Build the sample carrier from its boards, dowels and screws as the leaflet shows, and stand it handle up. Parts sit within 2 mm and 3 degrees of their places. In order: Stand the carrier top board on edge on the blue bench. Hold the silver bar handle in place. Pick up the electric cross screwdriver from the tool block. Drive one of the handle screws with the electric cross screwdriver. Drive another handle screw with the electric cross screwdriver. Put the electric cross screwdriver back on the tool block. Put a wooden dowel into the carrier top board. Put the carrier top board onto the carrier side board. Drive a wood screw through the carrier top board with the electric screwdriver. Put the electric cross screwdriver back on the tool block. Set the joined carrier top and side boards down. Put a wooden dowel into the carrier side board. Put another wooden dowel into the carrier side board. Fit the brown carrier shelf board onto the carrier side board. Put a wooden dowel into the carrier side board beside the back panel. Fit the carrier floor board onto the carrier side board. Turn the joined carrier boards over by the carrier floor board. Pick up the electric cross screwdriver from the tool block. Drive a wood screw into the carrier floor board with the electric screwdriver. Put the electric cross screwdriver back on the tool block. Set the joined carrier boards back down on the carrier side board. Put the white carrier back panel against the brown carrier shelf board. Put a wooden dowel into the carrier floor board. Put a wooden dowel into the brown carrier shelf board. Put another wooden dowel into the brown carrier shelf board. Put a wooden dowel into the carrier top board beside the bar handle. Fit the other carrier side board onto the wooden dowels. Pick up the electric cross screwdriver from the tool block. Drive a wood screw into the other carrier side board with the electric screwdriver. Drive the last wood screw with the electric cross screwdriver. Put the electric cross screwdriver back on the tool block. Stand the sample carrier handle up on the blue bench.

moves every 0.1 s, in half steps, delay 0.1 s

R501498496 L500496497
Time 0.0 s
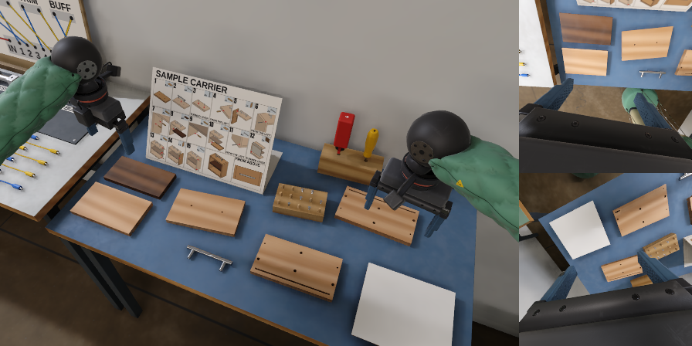C550 R568660356500600500415500553110e641623253 L414661410500600500585500447110e334652323

R501494496 L501492496
R500486497e493496512 L501486496e506482505
R500476497e493486512 L501476496e506472505
R501466496e494474513 L501466496e506460505
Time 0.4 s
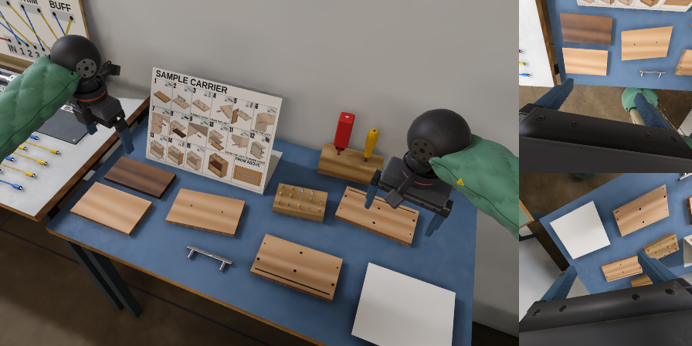C550 R568658356500600500415500553110e641621253 L414659410500600500585500447110e334650323

R501458496e495466512 L501456496e506452505
R501450496e493460512 L501450496e506446505
R501444498e491460514 L500442497e508442506
R501446498e491460514 L500444497e508444506
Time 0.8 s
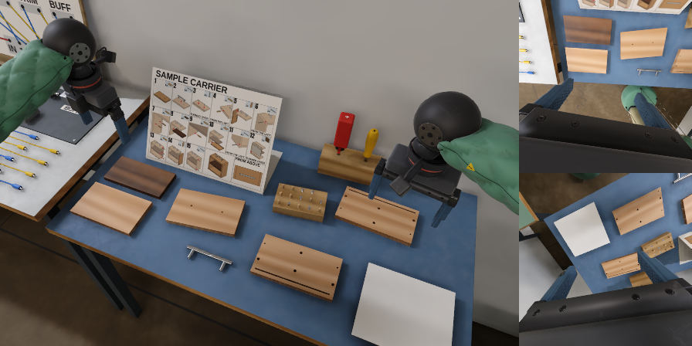C550 R568650355500600500415500553110e641614253 L414651410500600500585500447110e334643323

R500446497e491458514 L501444498e508442506
R501452496e493462512 L501452496e506448505
R501456496e494466513 L501456496e506450505
R501456496e494464513 L501456496e506450505
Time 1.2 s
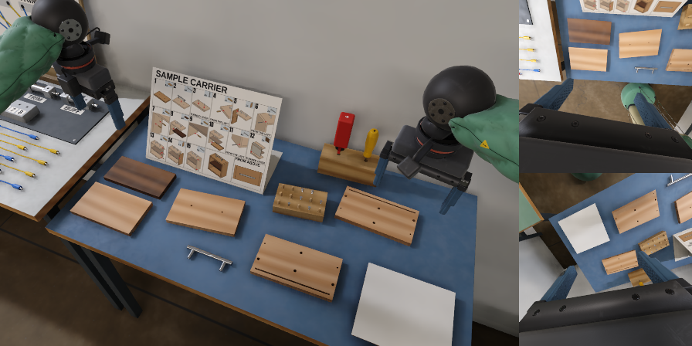C550 R568639356500600500415500553110e641604253 L414640410500600500585500447110e335634324

R500454497e493462512 L500454497e506448505
R500452497e491462514 L501452496e506446505
R501458496e493466515 L501456496e506450505
R501456496e494464513 L501454496e508448506
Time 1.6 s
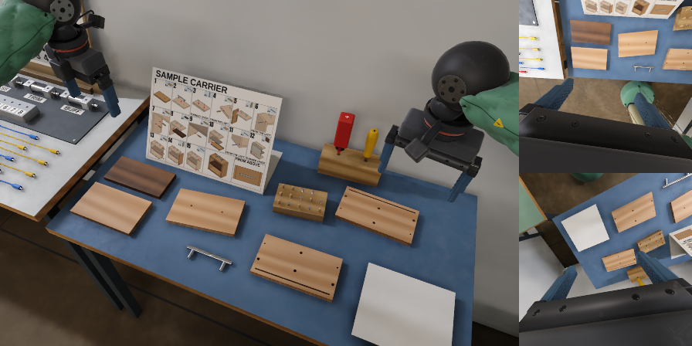C550 R568630356500600500415500553110e641593253 L414630410500600500585500447110e334623323

R503450497e491460514 L500450497e508446506
R500454497e491464514 L501452496e508448506
R500456497e493466515 L501456496e506450505
R500454497e493464515 L501452496e506446505
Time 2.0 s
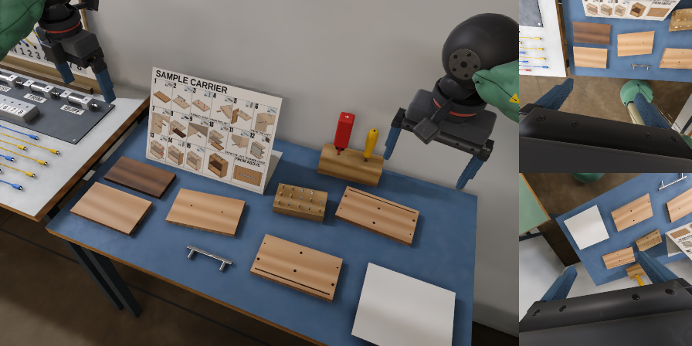C550 R568621356500600500415500553110e641584253 L414621410500600500585500447110e334614323

R501452496e493460512 L501450496e508444506
R501454496e493464512 L501452496e508446506
R501456496e493466515 L501458496e508450506
R501454496e493464515 L501454496e508446506
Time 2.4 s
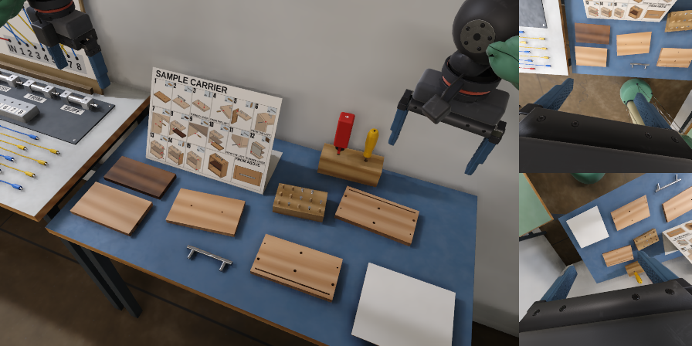C550 R568612356500600500415500553110e641575253 L414612410500600500585500447110e334605323

R501454496e491462514 L501452496e508446506
R501456496e491466514 L501454496e508450506
R500458497e493468515 L500456497e508450506
R500464497e493468515 L500464497e506452505
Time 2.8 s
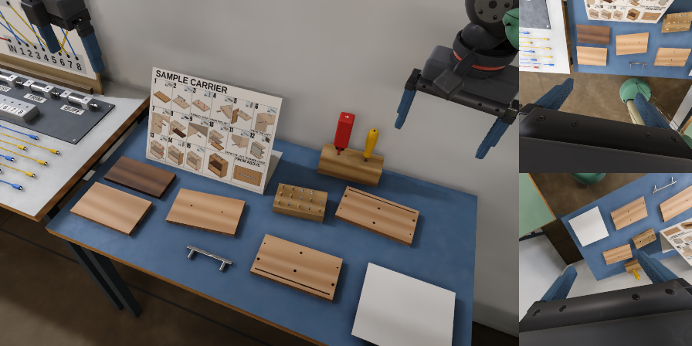C550 R568603356500600500415500553110e641567253 L414604410500600500585500447110e334596323

R501470496e493470515 L501468496e505454504
R501478496e494484513 L501478496e506468505
Re493498515 L501488496e508480506
hold
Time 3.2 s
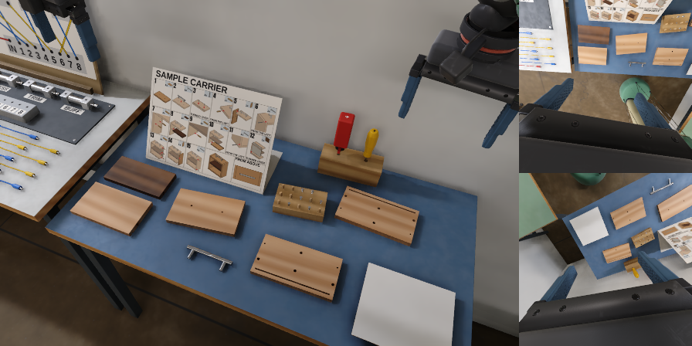C550 R568599356500600500415500553110e641562253 L414600410500600500585500447110e334592323

hold
R501496496
hold
hold
B501504501
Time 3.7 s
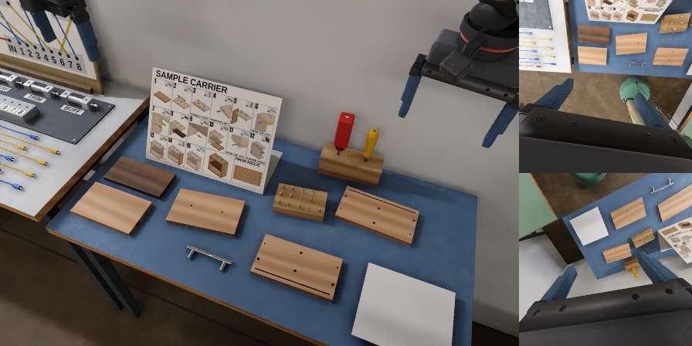C550 R568599356500600500415500553110e641562253 L414600410500600500585500447110e334591323

B502510504
B504517507
B505523510
B506530512
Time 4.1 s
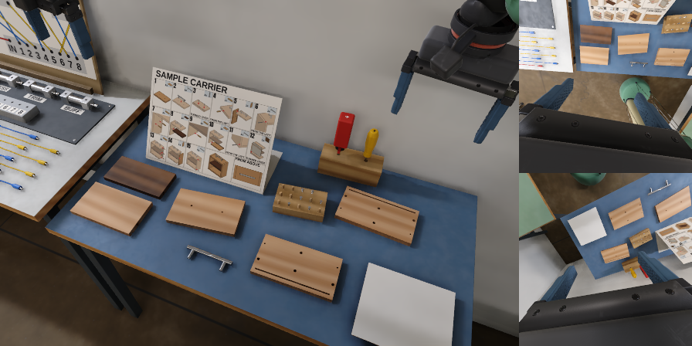C550 R564599359500600500415500552110e637562258 L409599412500600500585500448110e330592324

B507536514
B509541516
B509543518
B509546519
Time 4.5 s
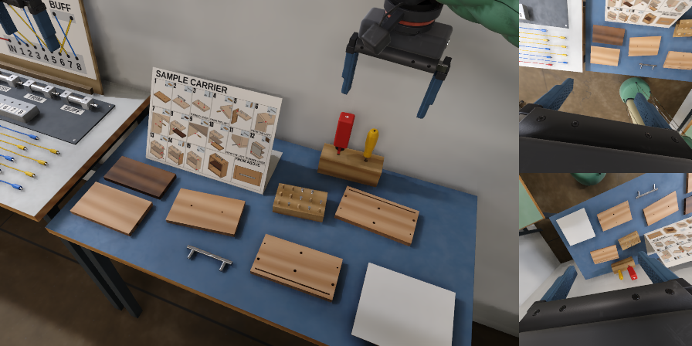C550 R546599373500600500413500548110e624561274 L389600419500600500587500451110e314592328

B510547519
B510547519
B509546519
B509544518
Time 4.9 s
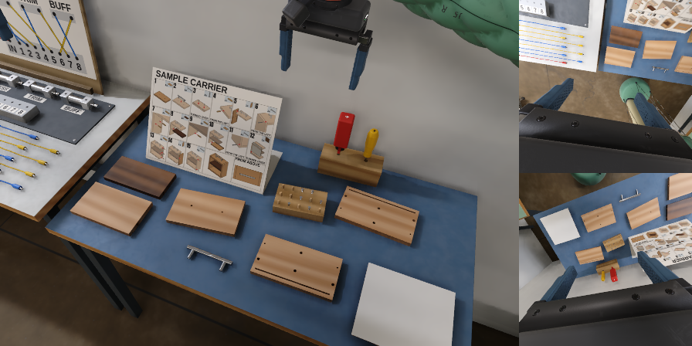C550 R519599391500600500410500543110e601562299 L360600428500600500590500457110e288591333

B509540516
B507536514
B506529512
B505523510
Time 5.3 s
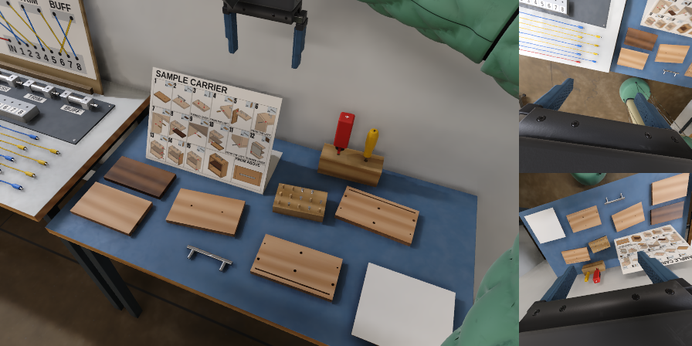C550 R498599404500600500408501539110e586562314 L337600434500600500592500461110e271591335

B504517507
B502509504
hold
hold
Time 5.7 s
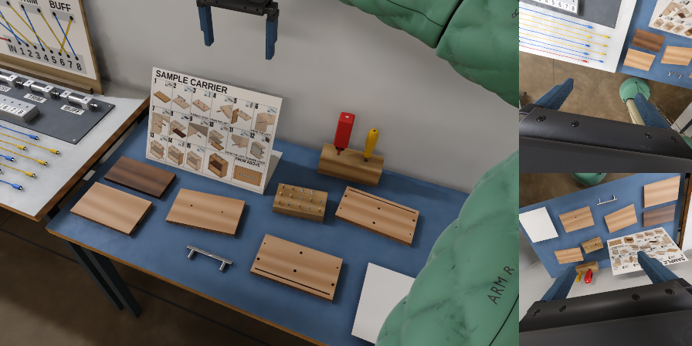C550 R491599408500600500407500538110e581562319 L329600435500600500593500462110e266591336

hold
hold
hold
hold
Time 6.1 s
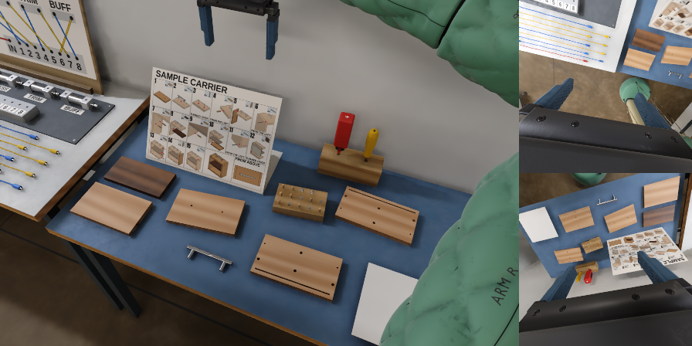C550 R491599408500600500407500537110e580562320 L330599435500600500593500462110e266591336

hold
L505496497502500501500
L510496498503502503500
R505496494 L510498501503502503500
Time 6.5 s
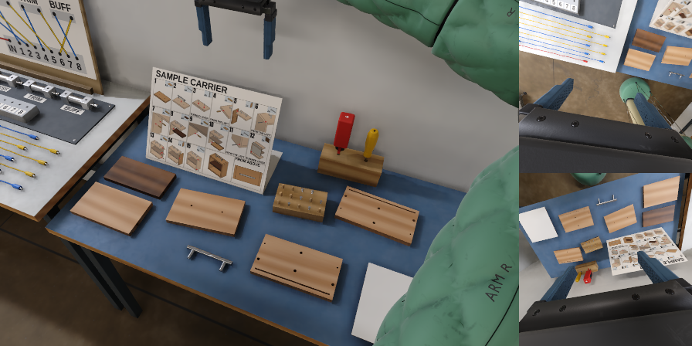C550 R490599408500600500407500537110e581562319 L329600436499600500593501462110e266591336

L510502503503504505500
L510506506503504505500
L514508509505504507500
L517510511505506507500e513488519
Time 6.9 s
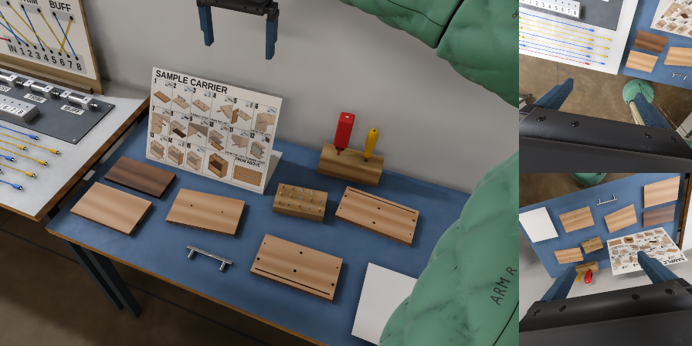C550 R491599408500600500407500537110e581562319 L332601437496600503592505460110e267589337

L521510512506508508500e516488524
L524512512508508509500e516488524
L528512513508510509500e516482521
L530516514509512511500e519486527
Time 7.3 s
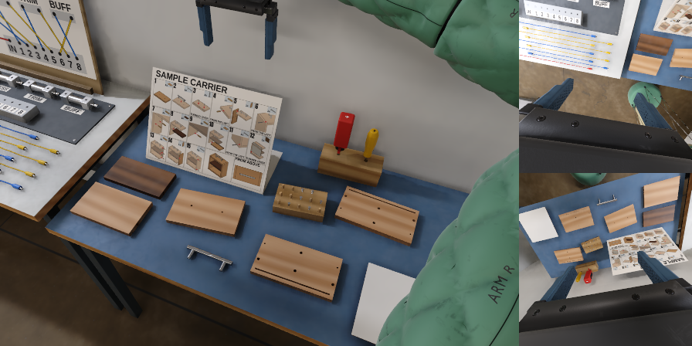C550 R491599408500600500407500537110e581562319 L336605441490599508589512456110e269588340

L530518517509512511500e519486527
L533520520509512511500e519486527
L539522519509514511500e524488533
L541524519511516512500e524490533
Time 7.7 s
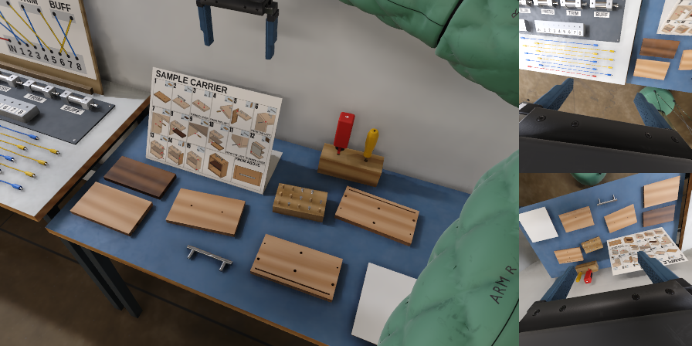C550 R491599408500600500407500537110e581562319 L342609445484597515583522449110e272587344

L543526520511518512500e526492535
L549526520511520512500e527490536
L551530519511520512500e528498539
L554530519511520512500e529500540
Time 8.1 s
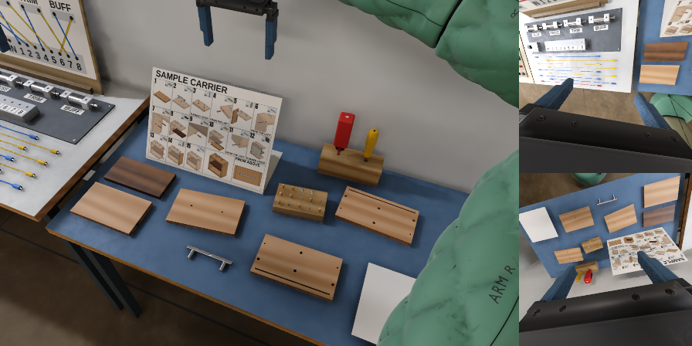C550 R491599408500600500407500537110e581561319 L352615450478594525573533441110e275587349

L557536519511522512500e531502541
L561536517511524512500e532506543
L562536513511526512500e531510541
L566540511511526509500e532508540
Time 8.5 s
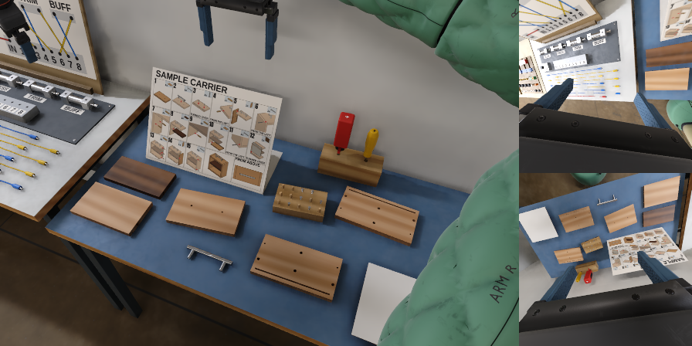C550 R491599408500600500407500537110e581561319 L363624455474590535560544432110e280588356

L569540511511526509500e532510540
L570540506511526509500e535516542
L573542503511528509500e535520542
L572542501510528506500e530526538
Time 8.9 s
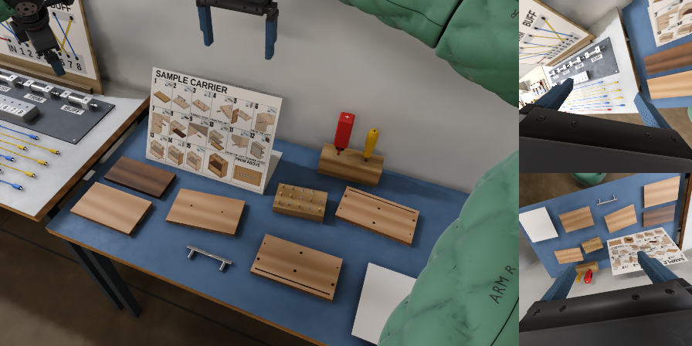C550 R491599408500600500407500537110e580561319 L378633457476585547543552426110e285591363

L572544498509528505500e533526538
L572542495509528505500e530528536
L572542492509528505500e535530537
L573540488507526504500e533532535
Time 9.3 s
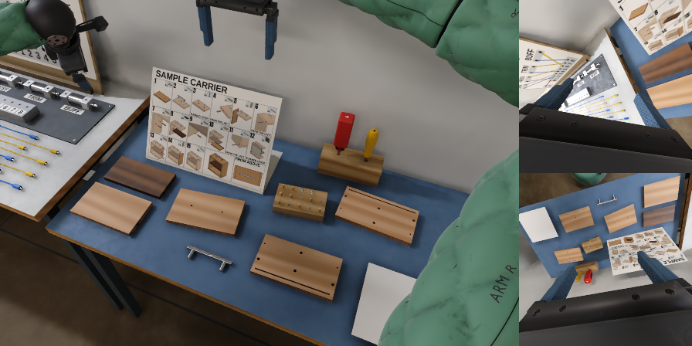C550 R491599408500600500407500537110e580561319 L391641458482581555527558423110e289595367

L572540485507526504500e530536533
L569538482509526502500e528532529
L566538480507524501500e525536526
L564534480506522499500e529538527
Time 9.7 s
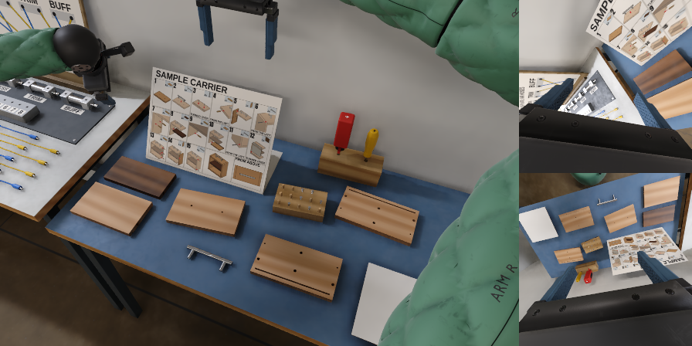C550 R491599408500600500407500537110e580561319 L407652455492577563509563423110e295603374

L560534477506522499500e525536523
L559532476507522501500e523536522
L553528477507520501500e522534521
L552524475506520499500e523532516
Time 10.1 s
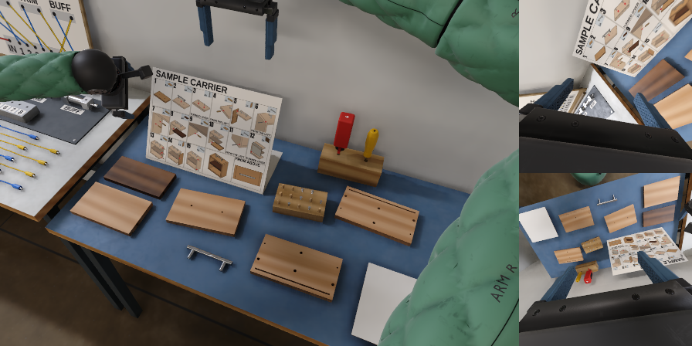C550 R491599408500600500407500537110e580561319 L419659451502575567497567425110e299610377

L546522476504518498500e521534515
L540518476504514498500e521528515
L536518478504514498500e518526513
L532512480503512500500e518524513
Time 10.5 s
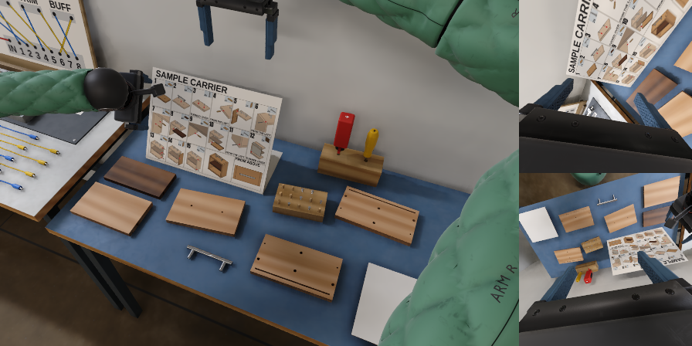C550 R491599408500600500407500537110e580562319 L429664447510572568489569428110e301615379

L528510482503510500500e517522511
L523510482503508500500e514524509
L519506487501508498500
L513504490501506498500
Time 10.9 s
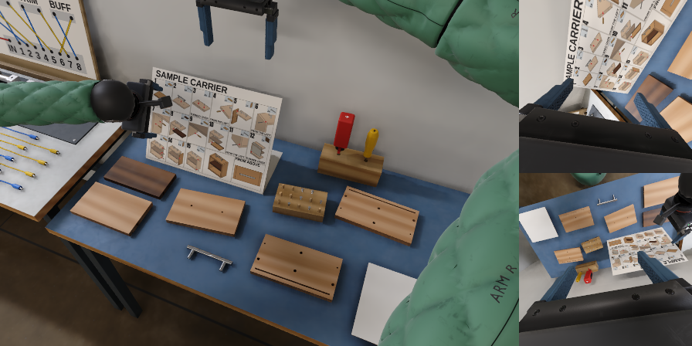C550 R491599408500600500407500537110e580561319 L434667443515571569484570431110e302619380

L509502492
hold
hold
hold
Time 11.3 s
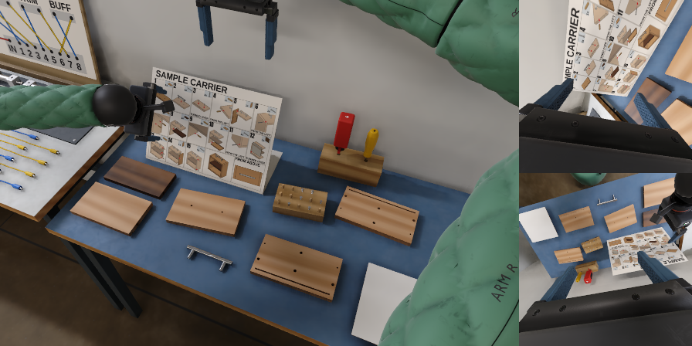C550 R491599408500600500407500537110e580561319 L435668443517571568483571431110e303619380

hold
hold
L499494494
hold
L501494496
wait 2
R442516488500520528460 L500516487500500500460
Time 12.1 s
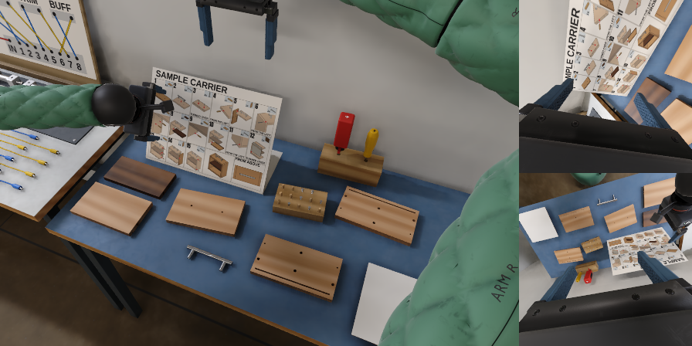C550 R491599408500600500407500537110e580561319 L435668442517571568483571431110e302619380

R385532479498540558460 L499536479500500500460
R356530473494548576460e518598525 L498548475500500500460
R358508473487548581460e520602519 L499546476502500501460
R361482470478546586460e516610521 L499548473502500501460
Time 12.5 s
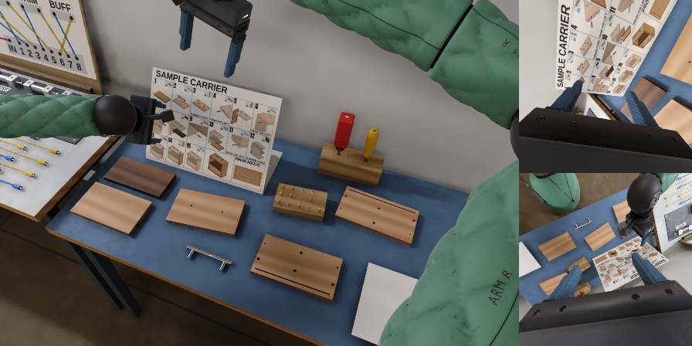C550 R472604405469595502422473557080e584572322 L435674440517571568483570431071e302622379

R371460470471540588460e510616522 L501546474500500500460
R390444476467536587460 L499546476500500500460
R403444482461536584500 L498548475500500500476
R427454494453540578500 L498546475
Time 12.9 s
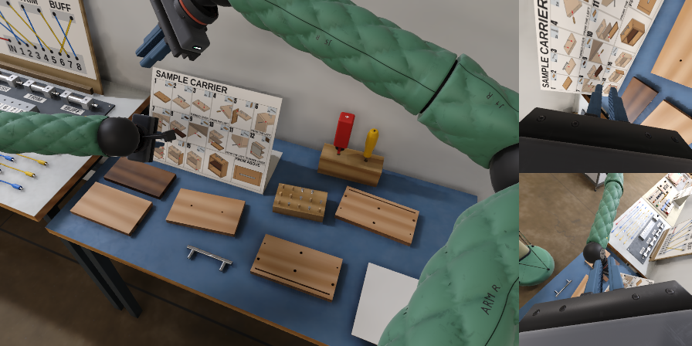C550 R445598400422562503466453582000e587592324 L434684435517571569483571431003e302626379

R451468506445544572500e507588501 L498546475
R473484517439546567500 L499546476
R489500525436546561500 L501546474
R503520534434546557500 L499548473
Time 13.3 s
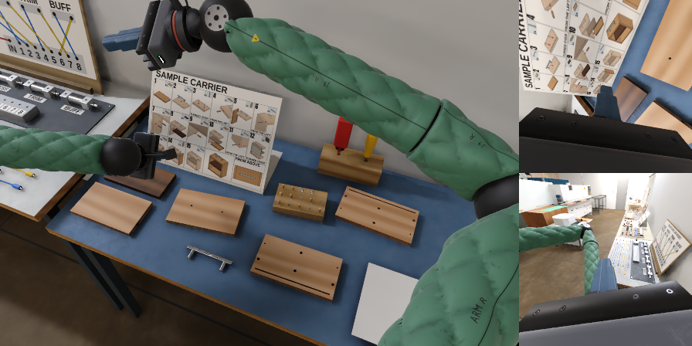C550 R433592402403516518517488598000e590608323 L434696430517571569483571431000e302632378

R515536541431546555500 L498546475e509522502
R527556546431548552500 L496548476e510518503
R536574548433548549500 L498546477
R546596548433550546500e500492500 L499546476
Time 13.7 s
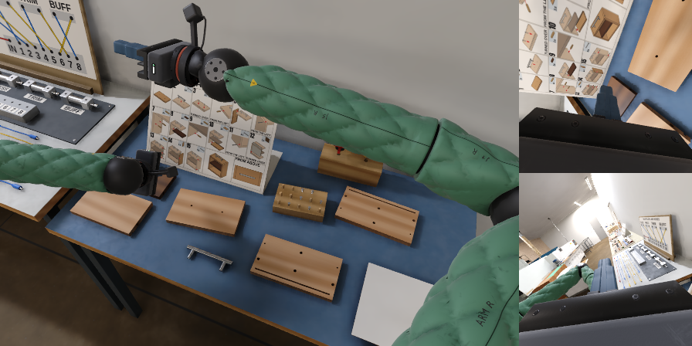C550 R437601411412496548541546579000e593601319 L433707425517571569483571431000e303636377

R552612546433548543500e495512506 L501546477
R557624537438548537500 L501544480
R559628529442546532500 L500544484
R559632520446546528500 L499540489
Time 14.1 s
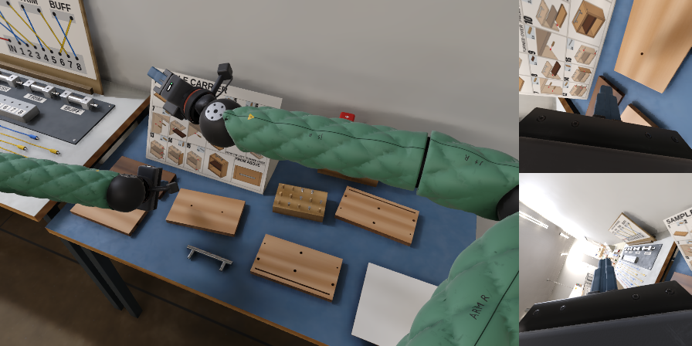C550 R448625421434502575541585533000e593604320 L433717421517571568483570431000e304641377

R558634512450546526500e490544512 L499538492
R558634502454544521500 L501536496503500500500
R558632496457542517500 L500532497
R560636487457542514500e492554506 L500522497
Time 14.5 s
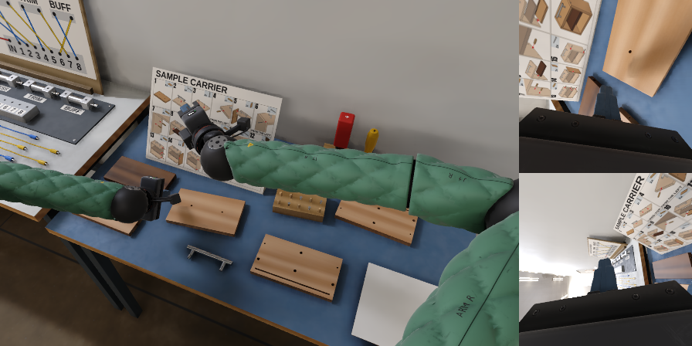C550 R460653423459522588528595490000e593614320 L433725420517570569483571432000e305645377

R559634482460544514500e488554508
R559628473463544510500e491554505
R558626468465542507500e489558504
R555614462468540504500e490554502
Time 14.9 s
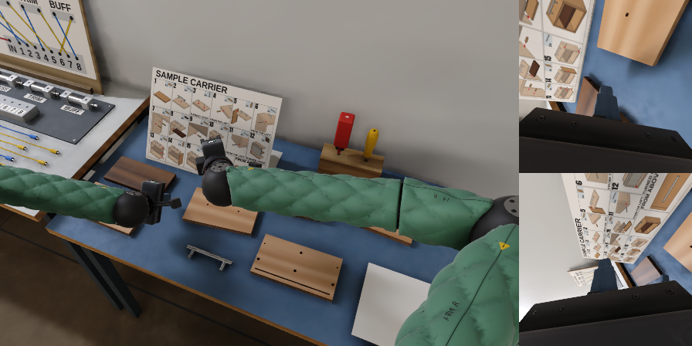C550 R472681420483544588511590457000e592625320 L433727420517570569483571432000e305646376

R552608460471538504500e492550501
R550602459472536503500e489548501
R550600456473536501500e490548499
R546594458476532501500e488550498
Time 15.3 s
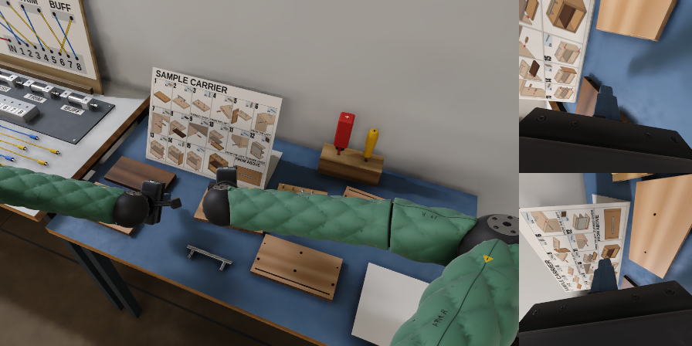C550 R483704412504562579494579439000e591635319 L433727420517570569483571432000e305646376

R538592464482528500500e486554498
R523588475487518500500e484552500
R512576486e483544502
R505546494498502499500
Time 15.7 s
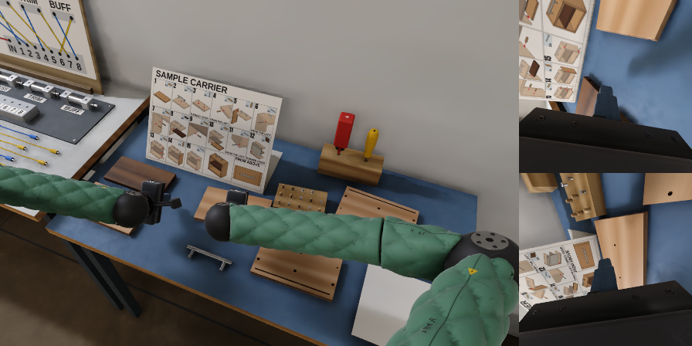C550 R490723406516570569483571432000e589645318 L433727420517570569483571432000e305646376

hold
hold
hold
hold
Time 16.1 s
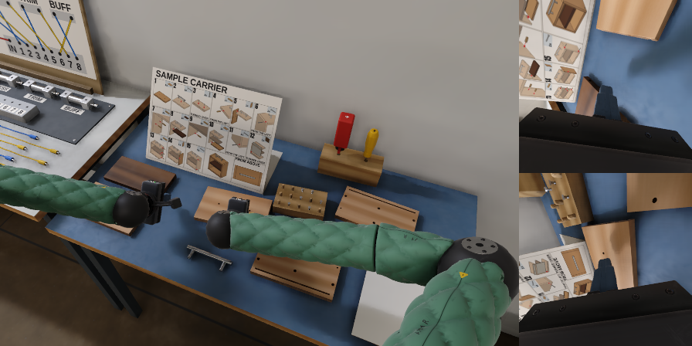C550 R490728406517571569483571431000e588646318 L433727420517570569483571432000e305646376

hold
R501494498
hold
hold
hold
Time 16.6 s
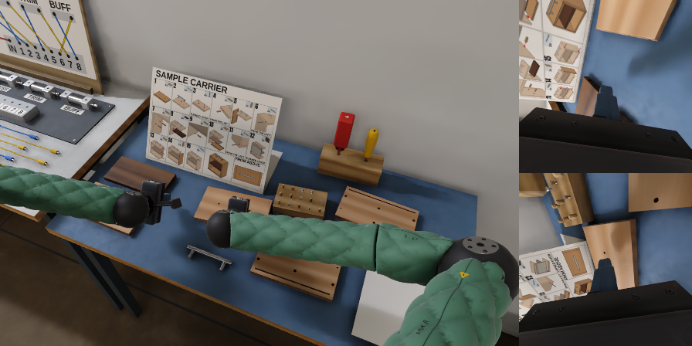C550 R490727406517571569483571431000e589646318 L433727420517570569483571432000e305646376

R517456498 L531482500
R538416498500502500500 L560468503500502500500e553500536
R564408501 L577458504
R575438500499502502500 L573462506499502502500
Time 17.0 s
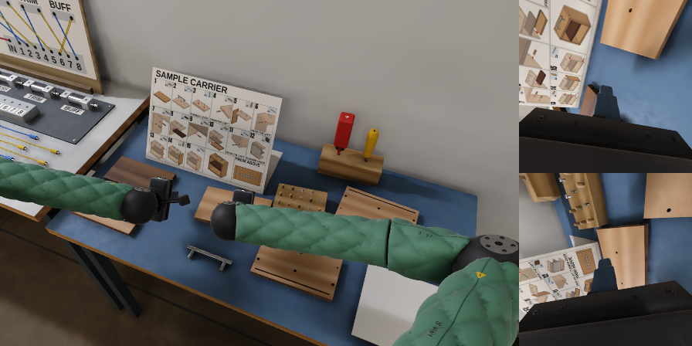C550 R497715406518571569483571432000e595637314 L442723421518570569483571432000e313646382

R572496501e536484463 L564482504
R560550500500504500500e516520474 L550500503500502500500
R537580500e500542487 L528528500
R514576499e490548497 L511542499
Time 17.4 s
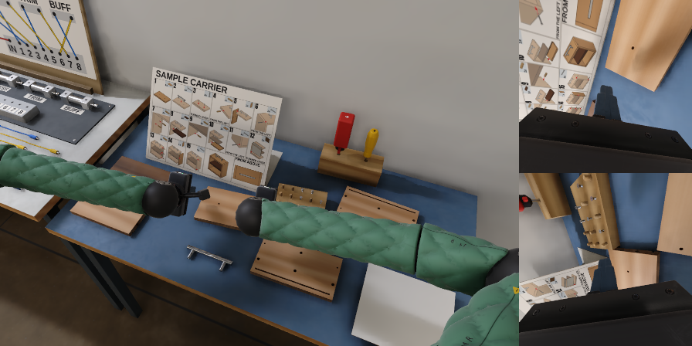C550 R509722407519571568481570431000e600639308 L453723422518571568482571432000e322648386

R503544497e490528502 L500532497
R500516497 L500510497
R500496497
hold
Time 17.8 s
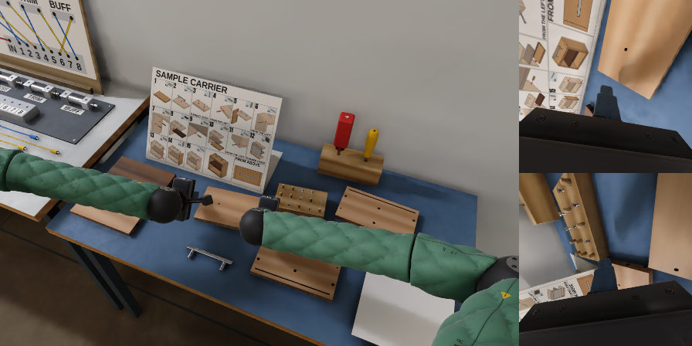C550 R510728407519571568481571432000e599642308 L453727422518571568482571432000e323650386

hold
hold
L500498500
hold
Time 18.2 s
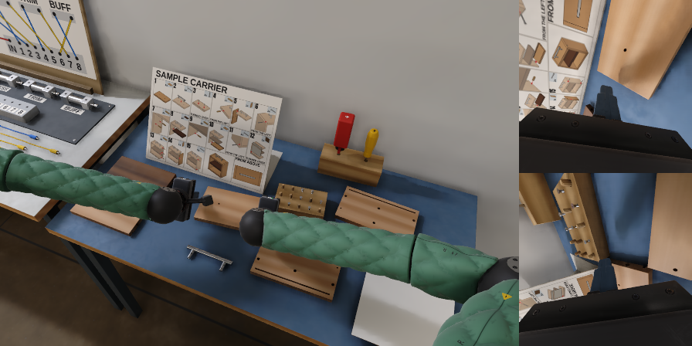C550 R510728407519571568481570432000e599642308 L453727422518571568482571432000e323651386

hold
hold
R501514496 L503512497
R503530497 L503528497
R503536497 L501534496500502500500
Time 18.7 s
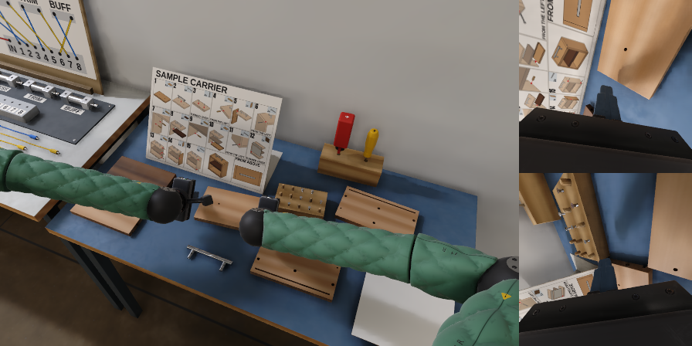C550 R510728407519571568481571432000e599643308 L453728423518571568482571432000e323651386

R501528498 L503528497
R497516497 L505516497
R491504498 L511504493e521504509
R486498501 L515496492
